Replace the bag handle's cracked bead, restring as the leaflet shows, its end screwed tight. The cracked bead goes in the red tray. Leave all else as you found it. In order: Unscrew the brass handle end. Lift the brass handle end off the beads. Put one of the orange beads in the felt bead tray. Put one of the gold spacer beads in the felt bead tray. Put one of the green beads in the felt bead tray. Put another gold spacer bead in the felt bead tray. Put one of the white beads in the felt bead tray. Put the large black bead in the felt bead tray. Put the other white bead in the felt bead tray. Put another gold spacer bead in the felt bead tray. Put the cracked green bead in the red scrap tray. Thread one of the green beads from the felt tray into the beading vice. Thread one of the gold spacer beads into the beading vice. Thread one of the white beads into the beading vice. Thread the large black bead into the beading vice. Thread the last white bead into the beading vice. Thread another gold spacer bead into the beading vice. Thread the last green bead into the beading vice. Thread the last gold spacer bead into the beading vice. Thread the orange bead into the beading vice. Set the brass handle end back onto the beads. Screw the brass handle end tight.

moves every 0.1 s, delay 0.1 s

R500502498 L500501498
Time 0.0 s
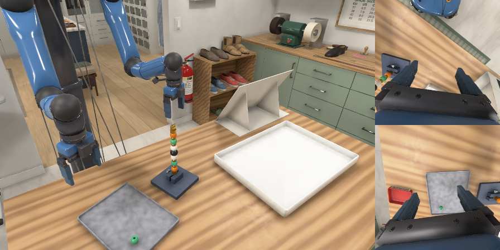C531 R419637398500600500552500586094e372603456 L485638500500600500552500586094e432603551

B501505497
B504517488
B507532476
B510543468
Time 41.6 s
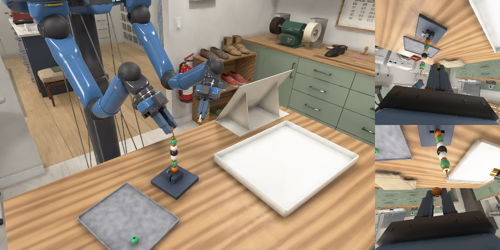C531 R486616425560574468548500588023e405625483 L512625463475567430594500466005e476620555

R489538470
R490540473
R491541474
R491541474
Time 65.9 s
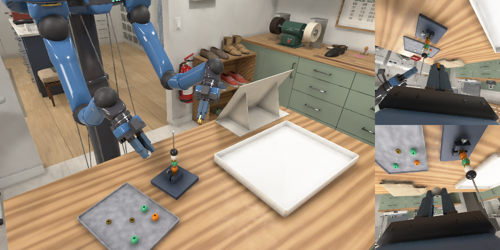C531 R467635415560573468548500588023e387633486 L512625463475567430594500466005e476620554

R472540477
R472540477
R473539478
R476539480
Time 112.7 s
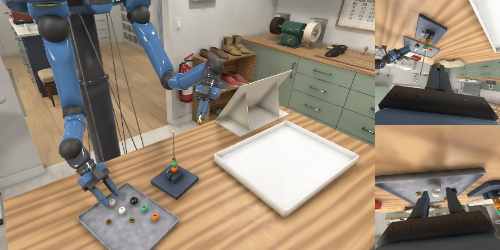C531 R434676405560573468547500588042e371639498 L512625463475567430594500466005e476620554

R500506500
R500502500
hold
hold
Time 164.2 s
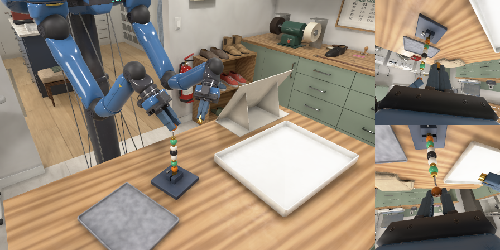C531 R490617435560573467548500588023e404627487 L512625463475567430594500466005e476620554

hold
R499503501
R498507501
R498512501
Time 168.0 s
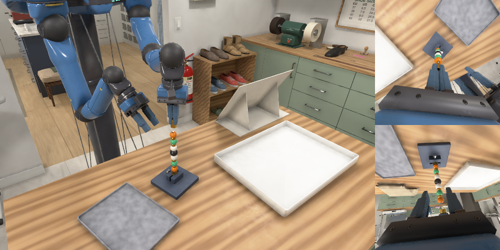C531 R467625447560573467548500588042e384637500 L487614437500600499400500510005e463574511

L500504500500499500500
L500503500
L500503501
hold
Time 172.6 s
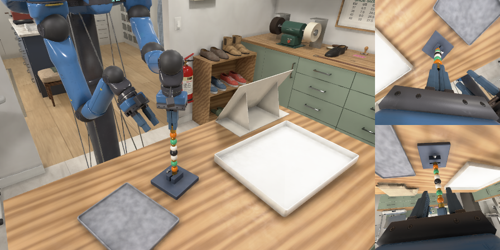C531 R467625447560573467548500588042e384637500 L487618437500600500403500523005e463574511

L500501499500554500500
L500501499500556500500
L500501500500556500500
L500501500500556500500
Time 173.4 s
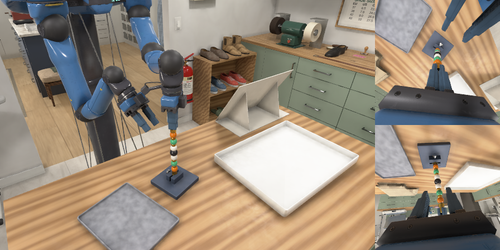C531 R467625447560573467548500588042e384637500 L487619437500600500532500595005e463574511

L500501500500556500500
L500501500500556500500
L500501500500556500500
L500501500500556500500
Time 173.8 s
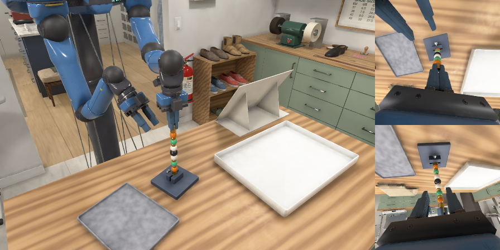C531 R467625447560573467548500588042e384637500 L487619437500600500593500537005e463574511

L500501499500556500500
L500501499500556500500
L500501500500556500500
L500501500500556500500
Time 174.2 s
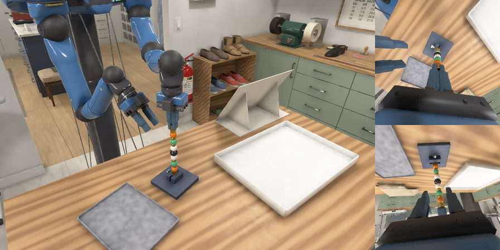C531 R467625447560573467548500588042e384637500 L487619437500600500589500454005e463574511

L500501500500556500500
L500501500499556500500
L500501499500556500500
L500501499500556500500
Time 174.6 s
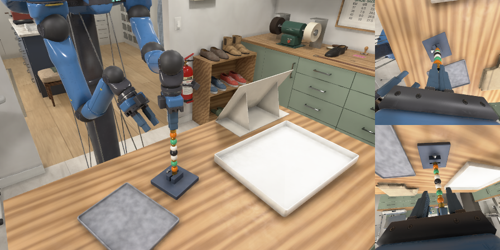C531 R467625447560573467548500588042e384637500 L487619437500600500524500403005e463574511

L500501499500556500500
L500501500500554500500
L500501500500544500500
L500501500500532500530
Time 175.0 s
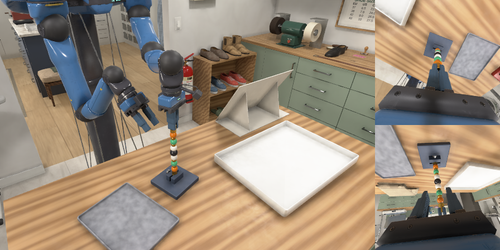C531 R467625447560573467548500588042e384637500 L487619437500600500443500418005e463574511

L500501499500517500500
hold
hold
L500501500500500500500
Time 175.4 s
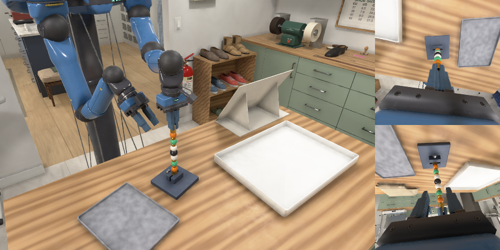C531 R467625447560573467548500588042e384637500 L487619437500600500421500439007e463574511

L500500500
hold
hold
L500499501500498500500
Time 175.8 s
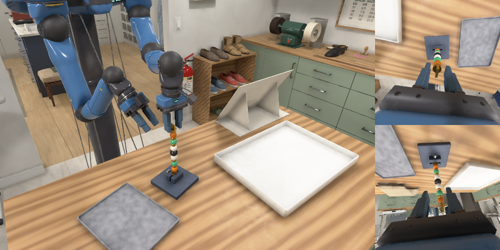C531 R467625447560573468548500588042e384637499 L487619436500600500421500439035e463574511

L500499500500488500500
L500500500500476500500
L500500500500462500500
L499500500500451500500
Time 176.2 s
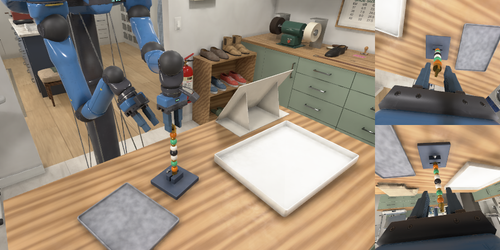C531 R467625447560573467548500588042e384637499 L487619436500600500434500425035e463574511

L499500500499446500500
L500501501500445500500
L500501501500445500500
L500500500500445500500
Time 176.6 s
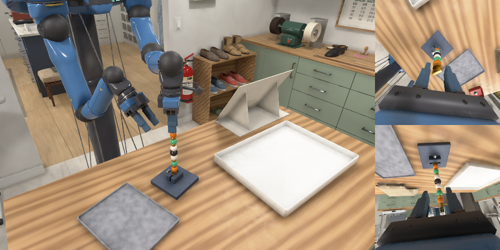C531 R467625447560573467548500588042e384637500 L487619436500600500507500400035e463575511

L500501500500445500500
L500501500500446500500
L500501500500446500500
L500501500500445500500
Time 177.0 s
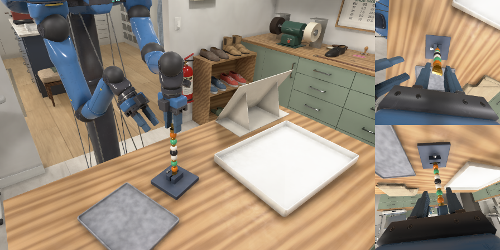C531 R467625447560573467548500588042e384637500 L487620436500600500579500439035e463575511

L500500500500445500500
L499501501500446500500
L500501500500445500500
L500501500500445500500
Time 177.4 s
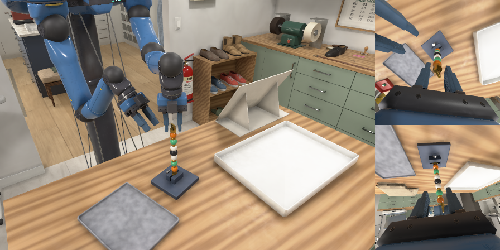C531 R467625447560573467548500588042e384637500 L487620436500600500598500518035e463575511

L500500500499446500500
L500501501500446500500
L500501501500445500500
L500501500500445500500
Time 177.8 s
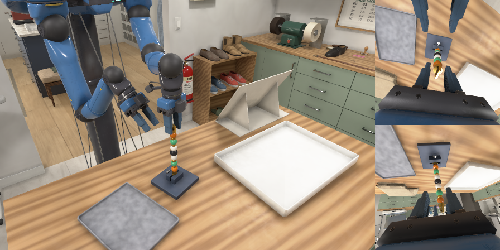C531 R467625447560573467548500588042e384637500 L487621436500600500553500585035e463575511

L499501500500445500500
L500500500499445500500
L500501500499446500500
L500501500500446500500
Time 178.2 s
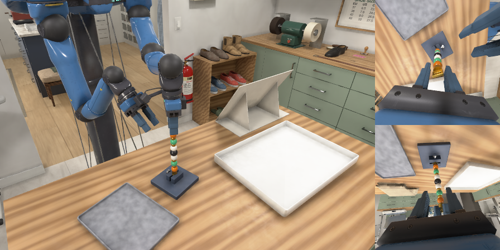C531 R467625447560573467548500588042e384637500 L487621436500600500471500596035e463575511

L500500501500445500500
L500500500500447500500
L500500500500456500500
L500499500500467500477
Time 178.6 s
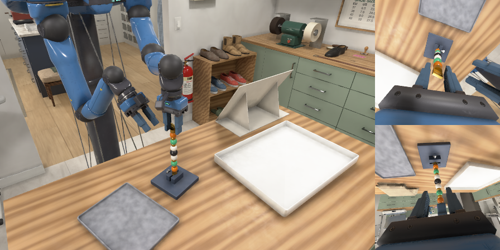C531 R467625447560573467548500588042e384637500 L487622436500600500410500544035e463575511

L499500501500481500500
L499500500500493500500
L500500500
hold
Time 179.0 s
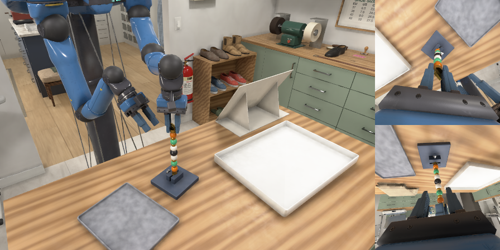C531 R467625447560573467548500588042e384637500 L487622436500600500401500512021e463575511

hold
hold
hold
L500499500500512500500
L500499500500526500500
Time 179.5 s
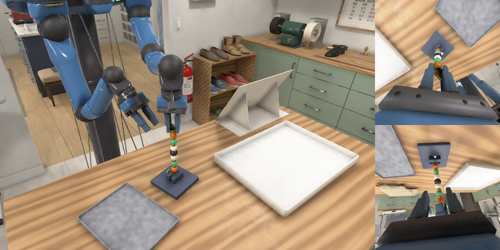C531 R467625447560573467548500588042e384637500 L487622436500600500401500515021e463575511

L500499500500539500500
L500499500500549500500
L500500500500554500500
L500500500500555500500
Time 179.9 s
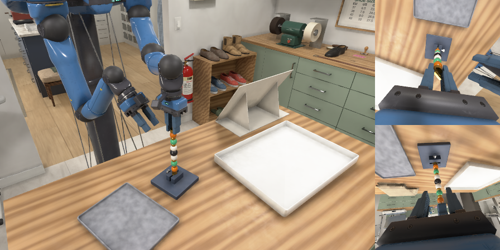C531 R467625447560573467548500588042e384637500 L487622436500600500430500571021e463575511

L500500500500555500500
L500500500500555500500
L500500500500555500500
L500500500500555500500
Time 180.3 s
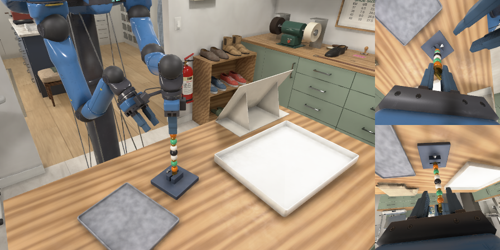C531 R467625447560573467548500588042e384637500 L487622437500600500507500600021e463576512

L500500499500555500500
L500500499500555500500
L500500499500555500500
L500500499500555500500
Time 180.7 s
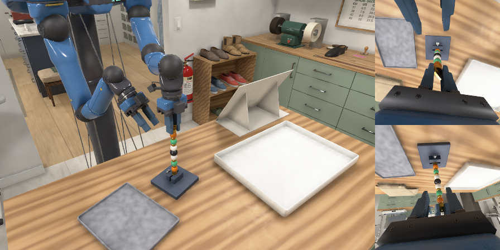C531 R467625447560573467548500588042e384637500 L487622437500600500579500561021e463576512

L500500499500555500500
L500500499500555500500
L500500499500555500500
L500500499500555500500
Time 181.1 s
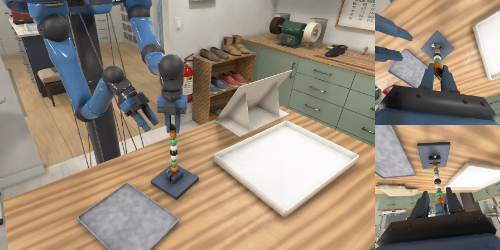C531 R467625447560573467548500588042e384637500 L487622437500600500598500482021e463576512

L500500499500556500500
L499500499500555500500
L499500499500555500500
L499500499500555500500
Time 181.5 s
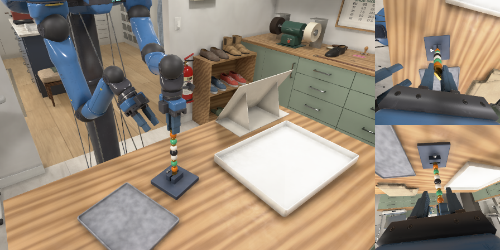C531 R467625447560573467548500588042e384637500 L487622437500600500551500414021e463575512

L499500499500555500500
L499500499500555500500
L499500499500555500500
L499500500500553500500
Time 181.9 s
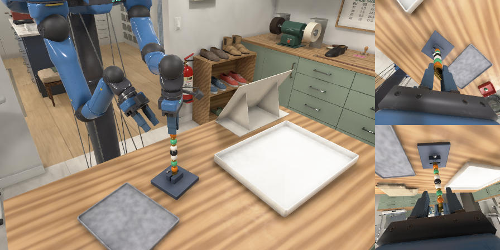C531 R467625447560573467548500588042e384637500 L487622436500600500470500405021e463575511

L499500500500544500500
L499500500500532500514
L499500500500517500500
hold
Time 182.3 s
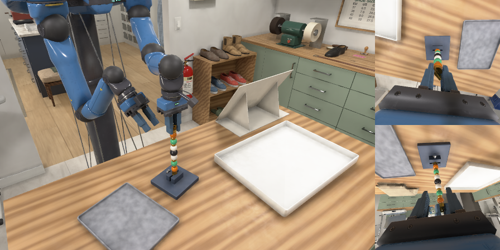C531 R467625447560573467548500588042e384637499 L487622436500600500422500437021e463575511

hold
hold
hold
L500499500500498500500
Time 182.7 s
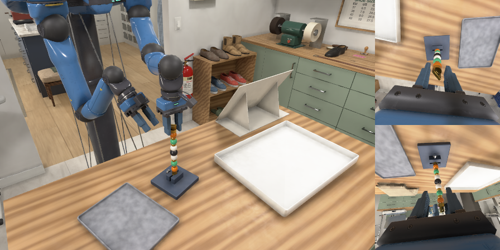C531 R467625447560573467548500588042e384637499 L487622436500600500421500439035e463575511

L500500500500488500500
L500500500499476500500
L500500501500462500500
L500499501500451500500
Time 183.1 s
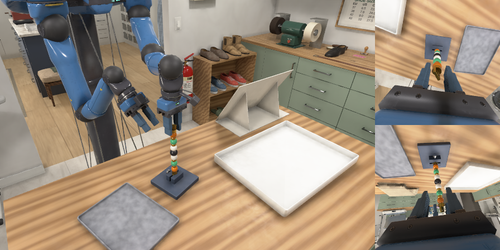C531 R467625447560573467548500588042e384637500 L487622436500600500440500420035e463576512

L500499500500447500500
L500500500500445500500
L500500500500445500500
L500500500500445500500
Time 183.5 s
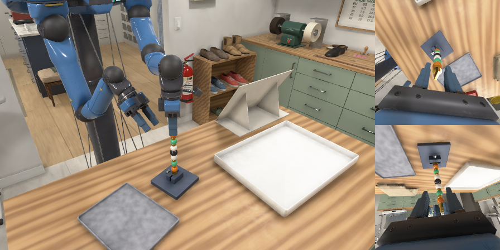C531 R467625447560573467548500588042e384637500 L487622436500600500518500402035e463576512

L500499500500445500500
L500499501500446500500
L500499501500446500500
L500500500500445500500
